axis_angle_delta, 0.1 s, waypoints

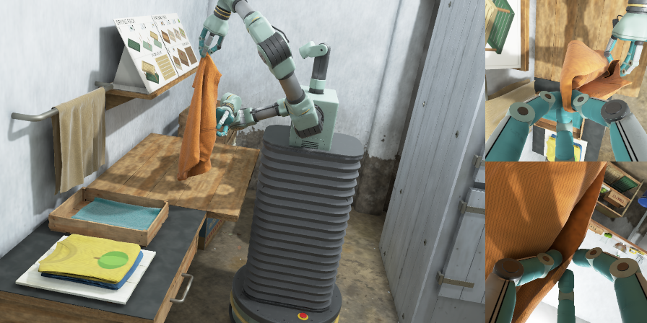R 396 219 1074, 6 97 -25, -100 6 0, 15, tips 0 -14 147, 14 8 147, -14 8 147. L 466 226 1364, 34 -15 -93, -79 -58 -20, 0, tips 0 9 148, 5 -5 148, -4 -5 148. Base. Camera 106 1920 1593, 9 -93 -35, -98 -14 11

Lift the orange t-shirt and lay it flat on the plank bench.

right position: 0.1 0.0 -0.1; gripper: 0.0; thumb: 0.0 0.8 -0.1; index: -0.7 -0.4 -0.1; middle: 0.6 -0.4 -0.1
left position: 0.0 0.0 0.0; gripper: 4.2; thumb: 0.0 -3.0 -2.1; index: -3.3 2.1 -3.2; middle: 3.4 2.1 -3.3
base: 0.0 -0.1 0.0
